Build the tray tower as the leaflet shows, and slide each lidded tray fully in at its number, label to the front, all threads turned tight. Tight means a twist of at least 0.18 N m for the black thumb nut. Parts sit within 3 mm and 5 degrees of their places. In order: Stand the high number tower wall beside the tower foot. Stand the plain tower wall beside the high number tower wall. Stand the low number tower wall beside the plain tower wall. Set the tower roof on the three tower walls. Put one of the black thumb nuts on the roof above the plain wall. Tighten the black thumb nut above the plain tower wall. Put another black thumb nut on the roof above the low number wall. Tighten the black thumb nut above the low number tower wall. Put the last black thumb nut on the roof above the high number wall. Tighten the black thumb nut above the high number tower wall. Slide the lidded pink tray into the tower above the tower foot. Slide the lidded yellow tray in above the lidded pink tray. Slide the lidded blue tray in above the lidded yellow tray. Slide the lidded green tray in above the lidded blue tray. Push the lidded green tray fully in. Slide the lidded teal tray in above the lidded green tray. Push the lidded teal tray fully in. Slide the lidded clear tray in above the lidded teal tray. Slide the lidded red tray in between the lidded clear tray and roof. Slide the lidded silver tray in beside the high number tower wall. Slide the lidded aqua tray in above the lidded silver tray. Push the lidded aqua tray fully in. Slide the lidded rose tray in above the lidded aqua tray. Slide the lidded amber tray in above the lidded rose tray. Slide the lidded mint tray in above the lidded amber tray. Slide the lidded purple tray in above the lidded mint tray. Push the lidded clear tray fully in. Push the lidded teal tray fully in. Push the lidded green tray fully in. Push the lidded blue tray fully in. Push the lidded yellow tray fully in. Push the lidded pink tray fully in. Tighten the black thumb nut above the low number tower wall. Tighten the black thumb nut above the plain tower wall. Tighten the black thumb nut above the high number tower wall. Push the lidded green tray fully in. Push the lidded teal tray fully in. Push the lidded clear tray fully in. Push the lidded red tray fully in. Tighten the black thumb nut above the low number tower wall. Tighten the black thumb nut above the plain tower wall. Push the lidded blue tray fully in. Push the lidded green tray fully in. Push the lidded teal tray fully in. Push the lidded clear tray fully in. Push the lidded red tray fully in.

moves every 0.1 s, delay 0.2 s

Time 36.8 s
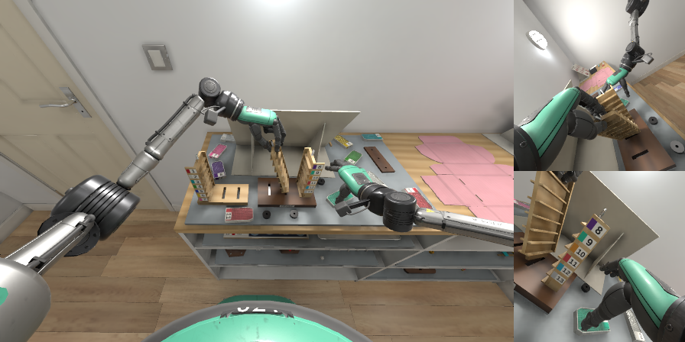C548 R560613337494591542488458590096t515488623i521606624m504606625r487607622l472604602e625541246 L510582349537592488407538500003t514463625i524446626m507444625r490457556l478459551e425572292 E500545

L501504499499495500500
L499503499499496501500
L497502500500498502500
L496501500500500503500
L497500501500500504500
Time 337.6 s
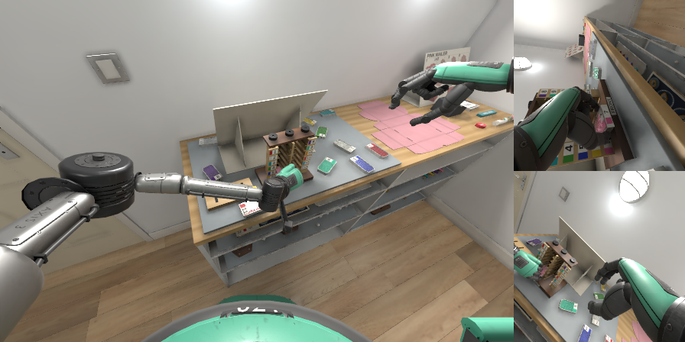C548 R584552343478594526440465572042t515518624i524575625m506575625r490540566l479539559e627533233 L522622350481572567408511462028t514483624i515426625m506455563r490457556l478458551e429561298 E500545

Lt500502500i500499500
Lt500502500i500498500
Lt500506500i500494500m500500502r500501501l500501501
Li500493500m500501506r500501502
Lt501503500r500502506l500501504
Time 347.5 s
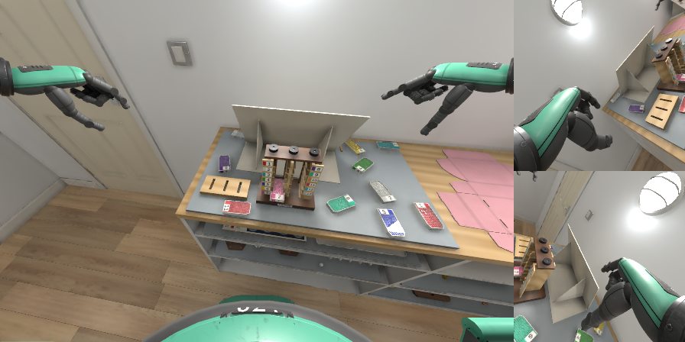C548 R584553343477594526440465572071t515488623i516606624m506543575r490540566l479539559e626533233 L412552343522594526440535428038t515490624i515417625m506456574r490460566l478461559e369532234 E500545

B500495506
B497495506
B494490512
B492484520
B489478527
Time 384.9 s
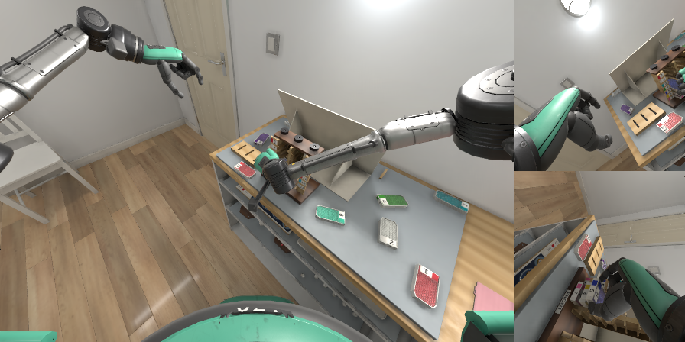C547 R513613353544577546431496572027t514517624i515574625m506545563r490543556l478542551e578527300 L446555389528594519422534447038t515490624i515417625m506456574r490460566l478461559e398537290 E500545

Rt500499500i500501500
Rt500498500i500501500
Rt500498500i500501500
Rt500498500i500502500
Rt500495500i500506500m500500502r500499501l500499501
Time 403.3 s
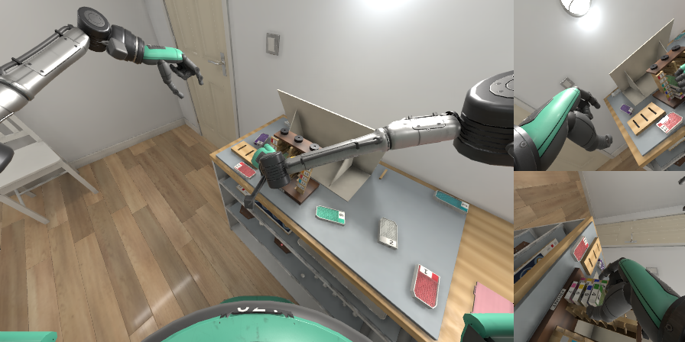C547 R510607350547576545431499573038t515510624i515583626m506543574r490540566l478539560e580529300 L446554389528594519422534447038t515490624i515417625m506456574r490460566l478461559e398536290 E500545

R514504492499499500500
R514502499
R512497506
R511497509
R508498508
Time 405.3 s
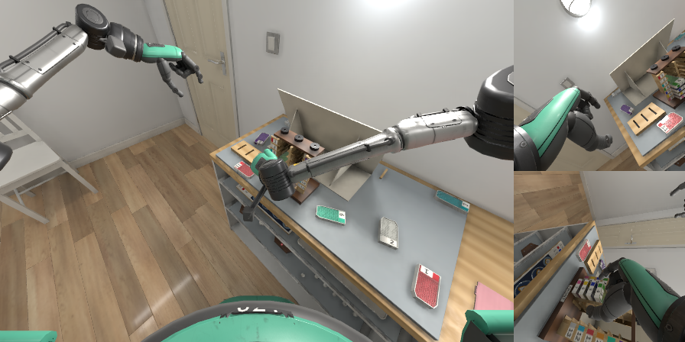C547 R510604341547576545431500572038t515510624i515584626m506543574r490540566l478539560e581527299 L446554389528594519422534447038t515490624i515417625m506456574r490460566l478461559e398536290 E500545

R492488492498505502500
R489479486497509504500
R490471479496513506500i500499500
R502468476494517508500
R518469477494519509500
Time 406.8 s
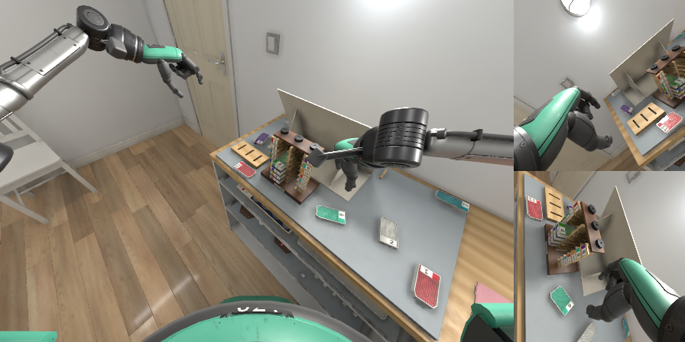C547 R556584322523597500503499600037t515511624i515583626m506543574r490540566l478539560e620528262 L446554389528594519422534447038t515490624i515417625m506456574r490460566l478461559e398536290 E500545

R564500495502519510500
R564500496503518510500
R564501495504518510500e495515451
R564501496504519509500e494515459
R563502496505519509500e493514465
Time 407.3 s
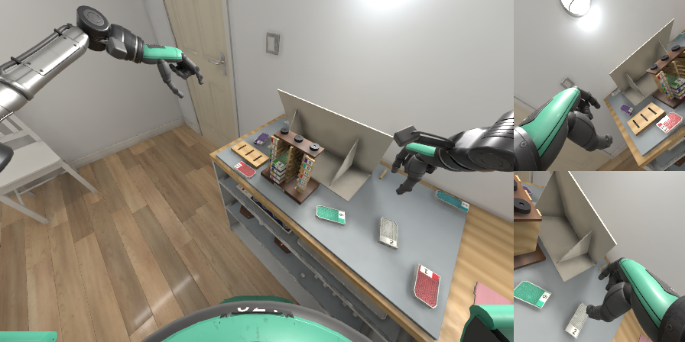C547 R590584320503600499536500593037t515511624i515583626m506543574r490540566l478539560e627537227 L446554389528594519422534447038t515490624i515417625m506456574r490460566l478461559e398536290 E500545

R563503496506518508500e492511472
R562505496506517507500e493508478
R562505498506515506500e495504487
R562509498504511505500e497505493
R560510500503506503500e500501501
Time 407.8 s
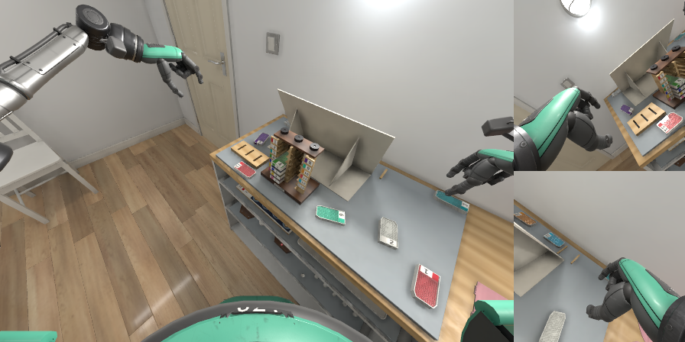C547 R623586318488599510565500576037t515511624i515583626m506543574r490540566l478539560e623544209 L446554389528594519422534447038t515490624i515417625m506456574r490460566l478461559e398536290 E500545

R559513502501503501500e503498508
R557517505e505497515
R553523509e506495520
R547530512501500499500e507492526
R539538516e507491533
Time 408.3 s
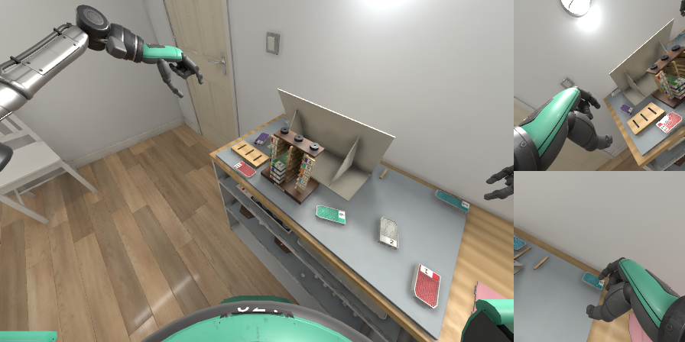C547 R655593320484598514571501571037t515511624i515583626m506543574r490540566l478539560e623544211 L446554389528594519422534447038t515490624i515417625m506456574r490460566l478461559e398537290 E500545

R532541519
R524539519
R518534517500500498500
R511524513
R506515508
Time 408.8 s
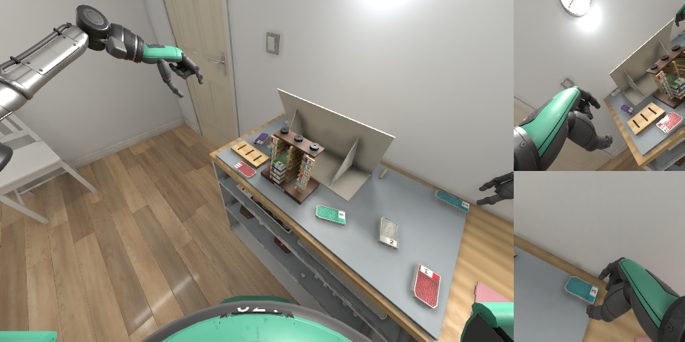C547 R674613328484598514571501571037t515511624i515583626m506543574r490540566l478539560e627539230 L446554389528594519422534447038t515490624i515417625m506456574r490460566l478461559e398536290 E500545

R502508504
hold
hold
hold
hold
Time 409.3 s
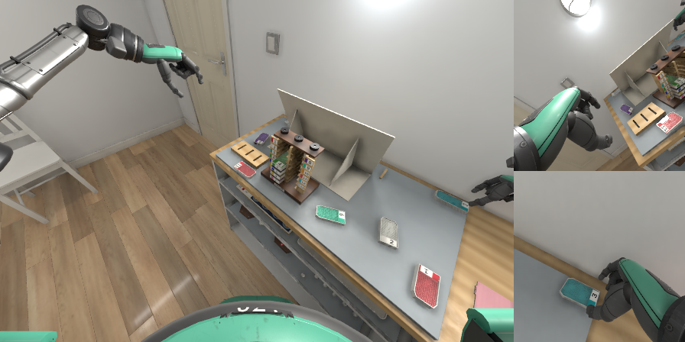C547 R676619331485598514571500571037t515511624i515583626m506543574r490540566l478539560e626538240 L446554389528594519422534447038t515490624i515417625m506456574r490460566l478461559e398536290 E500545

hold
R498500501
hold
hold
hold
R499504500
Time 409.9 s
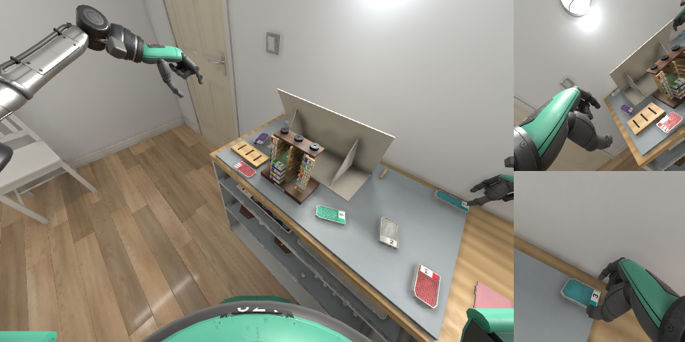C547 R676619331485598514571500571037t515511624i515583626m506543574r490540566l478539560e626538240 L446554389528594519422534447038t515490624i515417625m506456574r490460566l478461559e398536290 E500545

R498509500
R497514500
R497518500500499500500
R498519500
R499516500t500502500i500498500e497507508
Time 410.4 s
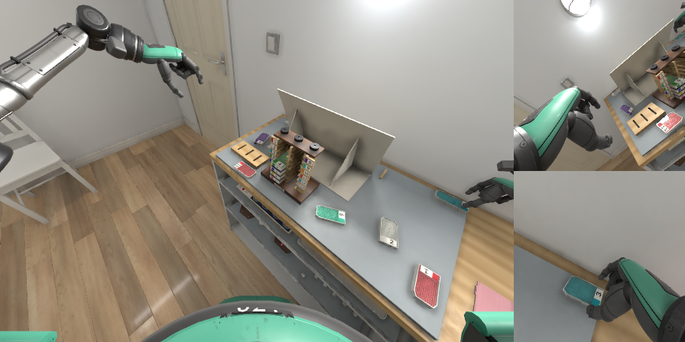C547 R675624331485598514571500571037t515511624i515583626m506543574r490540566l478539560e626538242 L446554389528594519422534447038t515490624i515417625m506456574r490460566l478461559e398536290 E500545

R499512501t500504500i500495500
R500508499t500504500
R500503501501500499500t500504500i500495500
Rt500504500i500495500
Rt500504500i500495500
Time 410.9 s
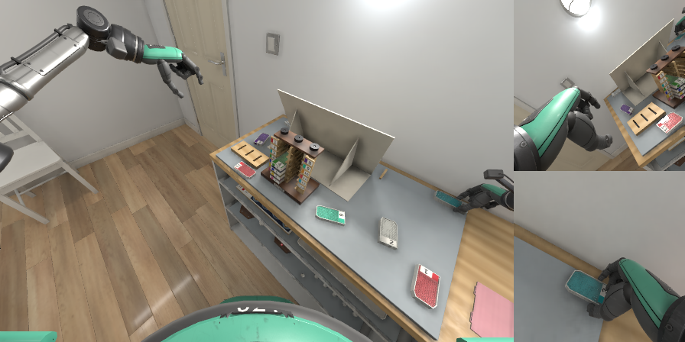C547 R674631331485598514570500571032t515514624i515579626m506543574r490540566l478539560e625540246 L446554389528594519422534447038t515490624i515417625m506456574r490460566l478461559e398536290 E500545

Rt500501500i500498500
Rt501508499i501492499m500500499r500500499l500500499
R500499499t502516498i502484497m500500497r500500497l501500497
R500497499t501520496i502480495
R500495500m500500497r500500497
R499489500t501522495i502479495m500500497r500500497l501500497
R499484499m500500497
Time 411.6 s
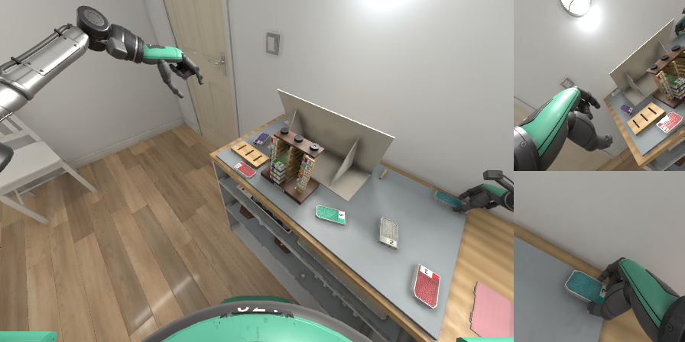C547 R674631331485598515570500571027t515517624i515574625m506543572r490540564l479539557e625540245 L446554389528594519422534447038t515490624i515417625m506456574r490460566l478461559e398537290 E500545

R500484499m500500497r500500497
R500488500t502521496m500500497r500500497l500500498
R500493500
Rm500500497r500501497l500501498
hold
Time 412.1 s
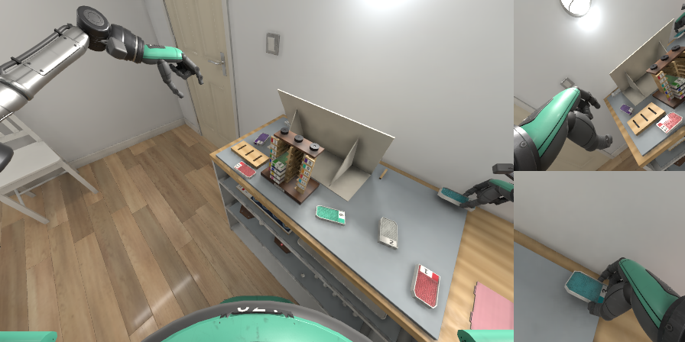C547 R674624331486598515570499571027t515517624i515574625m506544567r490540560l479539554e626539242 L446554389528594519422534447038t515490624i515417625m506456574r490460566l478461559e398536290 E500545

hold
Rm500501498r499501499l500501499
hold
R500499499
Rr500502499l500501499
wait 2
R496498503
R490497506
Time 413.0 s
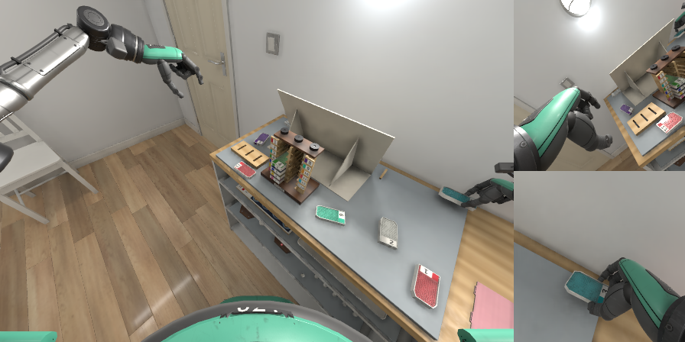C547 R674624331486598515570500571027t515517624i515574625m507545563r490543556l478542551e626539241 L446554389528594519422534447038t515490624i515417625m506456574r490460566l478461559e398536290 E500545

R480494511500500501500
R470491513
R461485510499500500500
R457481505
R460478496500502500500
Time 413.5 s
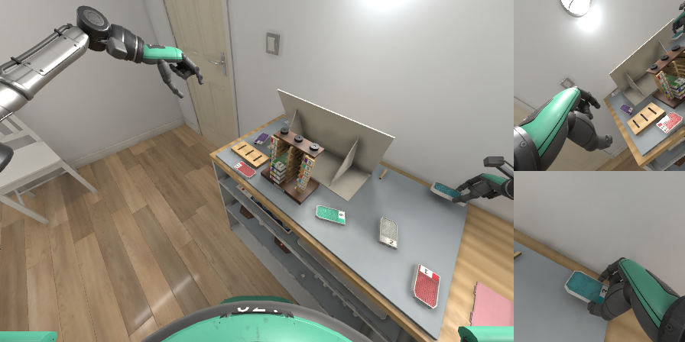C547 R666622335485598515570500571027t515517624i515574625m507545563r490543556l478542551e626538239 L446554389528594519422534447038t515490624i515417625m506456574r490460566l478461559e398536290 E500545

R466479489500503501500
R476483488500503501500e498503477
R486489490499503501500t501522495
R494495495
R498499498
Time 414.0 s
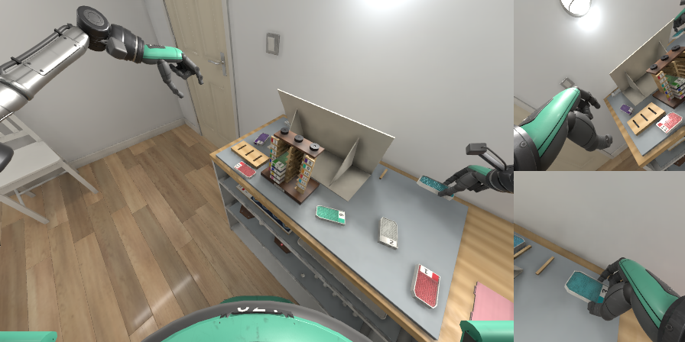C547 R647611333486598515573500569027t515517624i515574625m507545563r490543556l478542551e627538227 L446554389528594519422534447038t515490624i515417625m506456574r490460566l478461559e398536290 E500545

hold
R500500500500500500500
hold
hold
hold
B501503498
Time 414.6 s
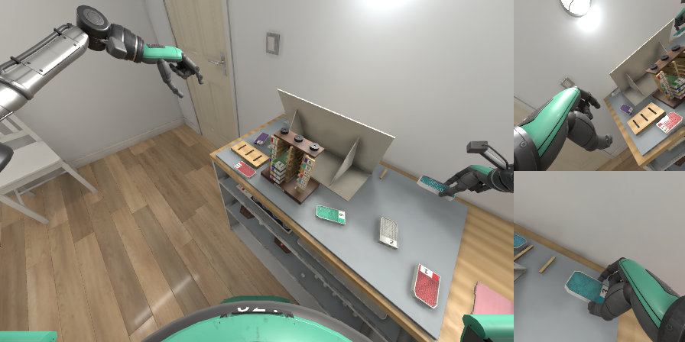C547 R646610332486598515574500567027t515517624i515574625m507545563r490543556l478542551e627538226 L446554389528594519422534447038t515490624i515417625m506456574r490460566l478461559e398536290 E500545

B503508494
B506515490
B509521486
B511527482
B514532478
B516537474
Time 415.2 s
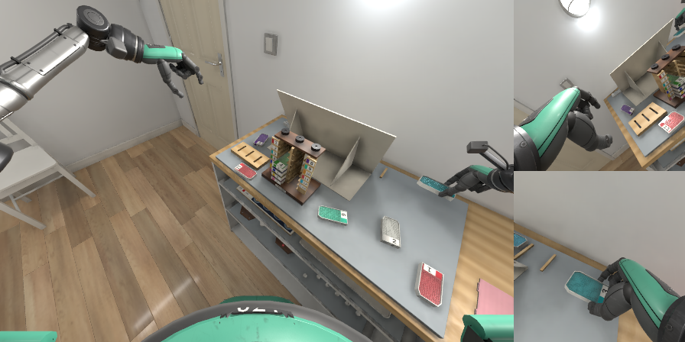C547 R645610332485598515574501567027t515517624i515574625m507545563r490543556l478542551e626538226 L446554389528594519422534447038t515490624i515417625m506456574r490460566l478461559e397536290 E500545

B518541470
B520546467
B522550465
B524554462
B526558459
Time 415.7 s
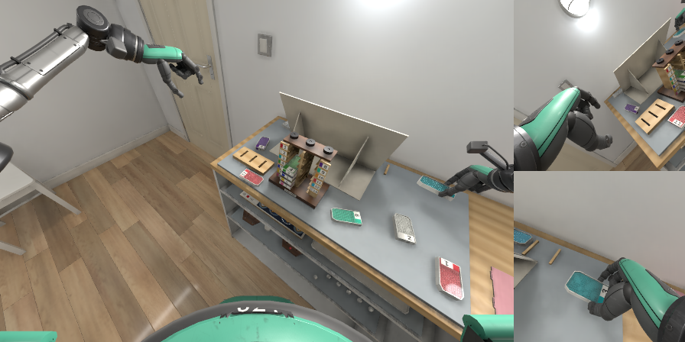C547 R645610332486598515574501567027t515517624i515574625m507545563r490543556l478542551e626538226 L446554389528594519422534447038t515490624i515417625m506456574r490460566l478461559e397536290 E500545

B527561457
B528563456
B529564454
R500500500 B530566453
B530567453
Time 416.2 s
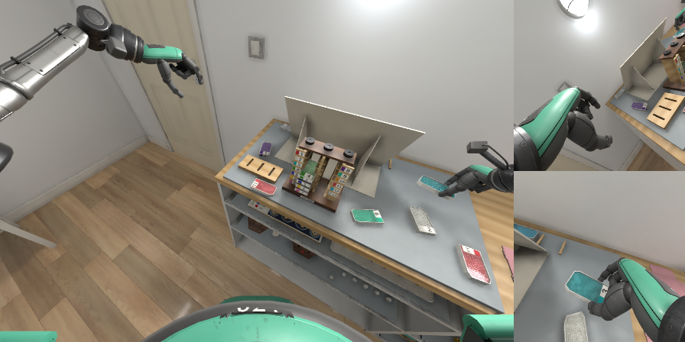C547 R646610332486598515574500567027t515517624i515574625m507545563r490543556l478542551e627538226 L446554389528594519422534447038t515490624i515417625m506456574r490460566l478461559e398536290 E500545

B531567453
B531567452
B530566453
B529565454
Rt501521496 B528563456
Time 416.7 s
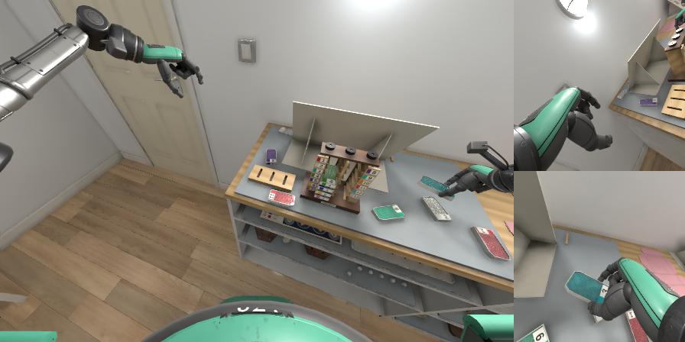C547 R646610332486598515574500567027t515517624i515574625m507545563r490543556l478542551e623538225 L446554389528594519422534447038t515490624i515417625m506456574r490460566l478461559e396536293 E500545

B527561457
B526558459
B524554461
B522551464
B521547467
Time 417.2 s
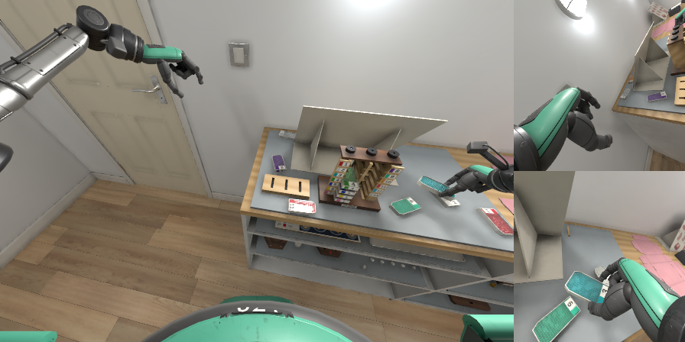C547 R646609332486598515574500567027t514517624i515574625m507545563r490543556l478542551e627538226 L446554389528594519422534447038t515490624i515417625m506456574r490460566l478461559e398536290 E500545

B519542470
B516537474
B513532478
B511527481
B509521485
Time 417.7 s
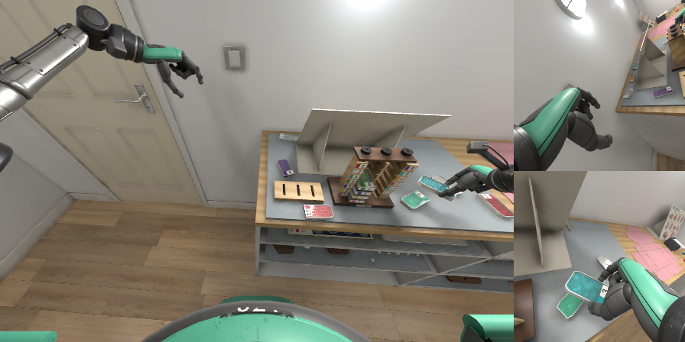C548 R646609332486598515574500567027t514517624i515574625m507545563r490543556l478542551e627538225 L446554389528594519422534447038t515490624i515417625m506456574r490460566l478461559e399536289 E500545

B506516489
B504509494
hold
hold
hold
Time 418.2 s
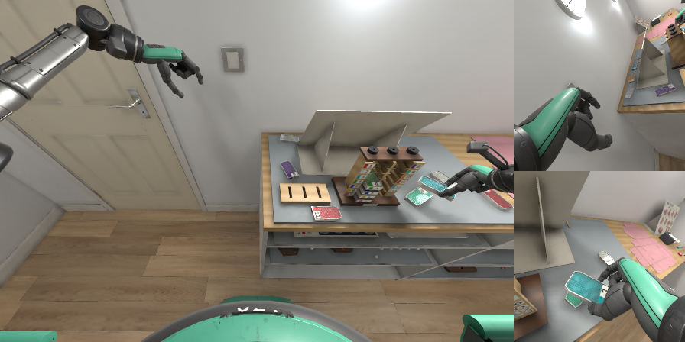C548 R646609332486598515574500567027t514517624i515574625m507545563r490543556l478542551e627538225 L446554389529594519422534447038t515490624i515417625m506456574r490460566l478461559e399536289 E500545

hold
hold
hold
hold
hold
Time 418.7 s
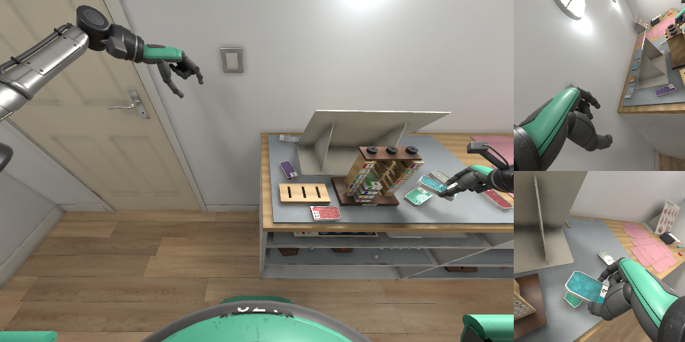C547 R646610332486598515574501567027t514517624i515574625m507545563r490543556l478542551e626538226 L446554389528594519422534447038t515490624i515417625m506456574r490460566l478461559e398536290 E500545

R501500499
R500498494500503500500
R499495486500506500500
R496490476500511501500
R492487467499516501500
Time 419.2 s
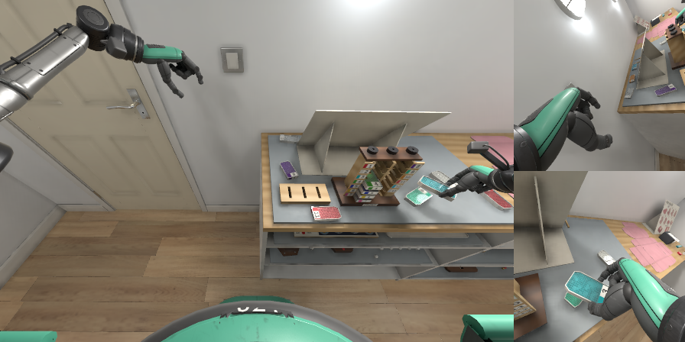C547 R645610331486598515575501566027t514517624i515574625m507545563r490543556l478542551e626538225 L446554389528594519422534447038t515490624i515417625m506456574r490460566l478461559e398536290 E500545

R482486465499519501500
R471486470499522501500
R460489481498523502500e499502498
R451492492498523502500e504501517
R445495502498522501500e507500535
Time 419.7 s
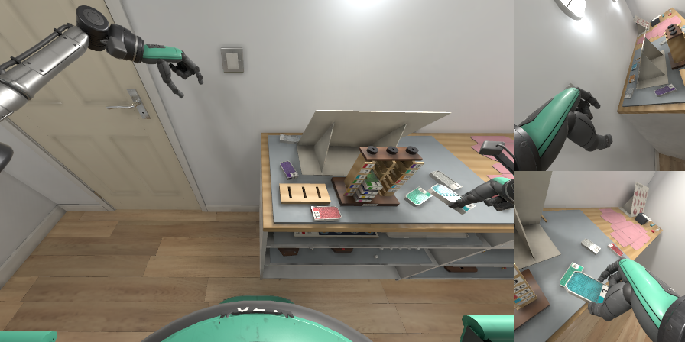C547 R638603316490598519591502541027t514517624i515574625m507545563r490543556l478542551e624539212 L446554389528594519422534447038t515490624i515417625m506456574r490460566l478461559e398536290 E500545

R444497507499520501500
R444497509499515501500
R444498509498510501500
R448497509499505501500
R456497508
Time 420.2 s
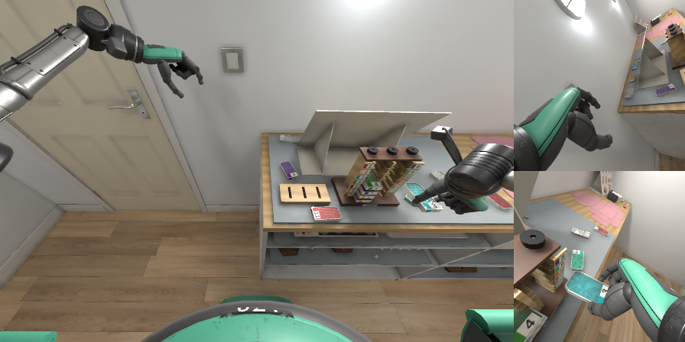C547 R611600315496598521600503505027t514517624i515574625m507545563r490543556l478542551e627538229 L446554389528594519422534447038t515490624i515417625m506456574r490460566l478461559e398536290 E500545

R469499506
R480500503
R491499501
R497499500
hold
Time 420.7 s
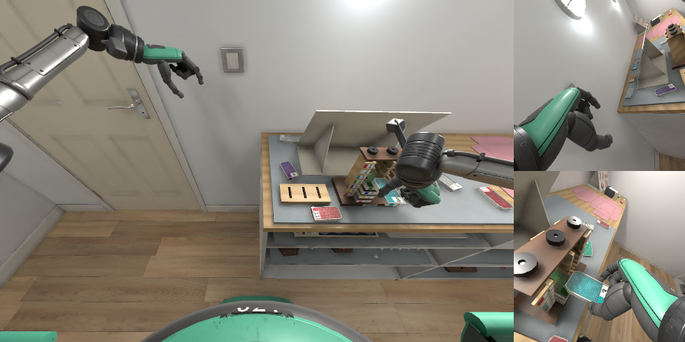C547 R591599319496598520600504500027t514517624i515574625m507545563r490543556l478542551e625535249 L446554389528594519422534447038t515490624i515417625m506456574r490460566l478461559e398536290 E500545

hold
R500500501501500499500
R499500501503499499500
R498501503505498498500
R498501505505499498500
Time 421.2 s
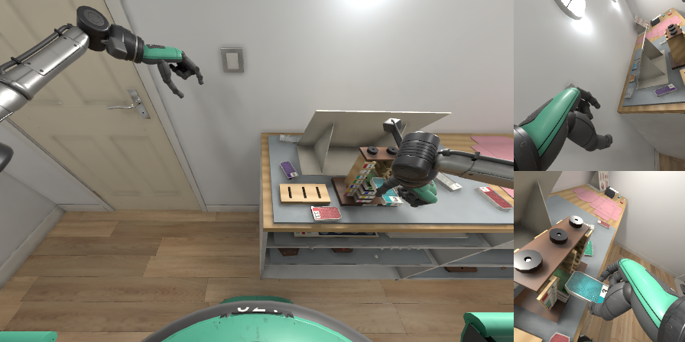C547 R590599319497598522600503500027t514517624i515574625m507545563r490543556l478542551e625535250 L446554389528594519422534447038t515490624i515417625m506456574r490460566l478461559e398536290 E500545

R499500507
R500500509
R500500509
R500499507
R500499503
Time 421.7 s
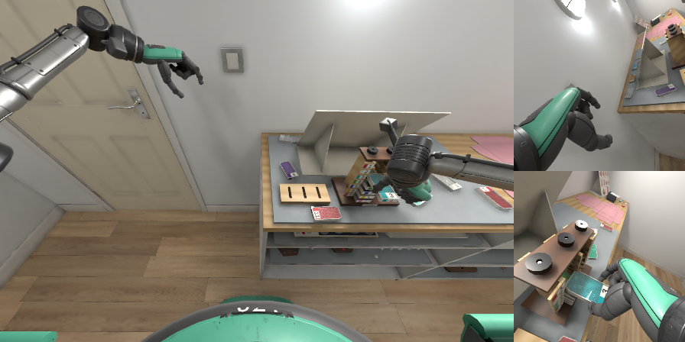C547 R590600323498596526600502502027t514517624i515574625m507545563r490543556l478542551e624535251 L446554389528594519422534447038t515490624i515417625m506456574r490460566l478461559e398536290 E500545

hold
hold
R500500503
R500500508
R500500513
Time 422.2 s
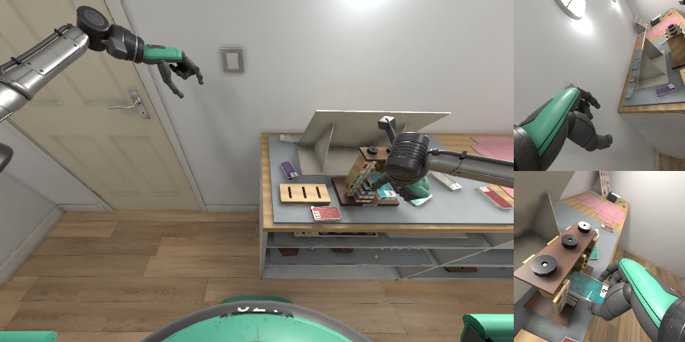C547 R590600325498596526600502502027t514517624i515574625m507545563r490543556l478542551e624535253 L446554389528594519422534447038t515490624i515417625m506456574r490460566l478461559e398536290 E500545

R500500516
R500500517
R499500516
R499500512
R500500508t501516497i502484497
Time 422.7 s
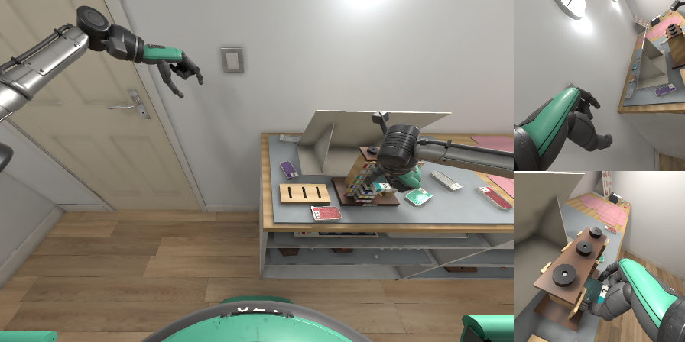C547 R590600332498596526600501502027t514517624i515574625m507545563r490543556l478542551e622534258 L446554389528594519422534447038t515490624i515417625m506456574r490460566l478461559e398536290 E500545

Rt500506499i501495499
Rt500499500i500501500
Rt500499500i500501500
Rt500498500i500501500
Rt500498500i500502500
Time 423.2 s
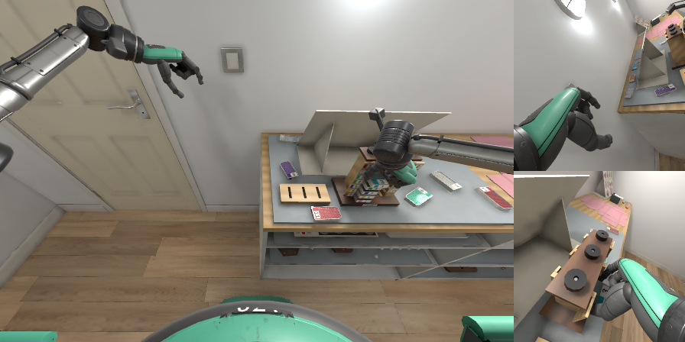C547 R590600335498596526600501502030t514516624i515576625m507545563r490543556l478542551e621534261 L446554389528594519422534447038t515490624i515417625m506456574r490460566l478461559e398536290 E500545

Rt500495500i500505500m500500502r500499501l500499501
Rt500495500i500506500m500499506r500499502
Rr500498506l500499504
Rt501499500m500500506r500499504l501497505
Rm500500506r500499507l501498506
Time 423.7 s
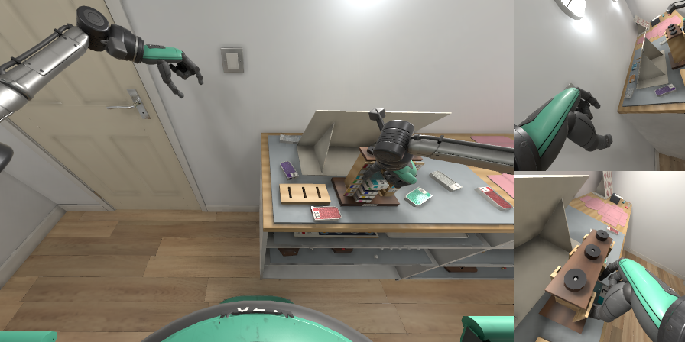C547 R590600335498596526600501502037t514511624i515582625m507544566r490542557l478541552e621534261 L446554389528594519422534447038t515490624i515417625m506456574r490460566l478461559e398536290 E500545

hold
Rm500500503r500499504l500501503
Rl500500502
hold
R500499495
R500499490
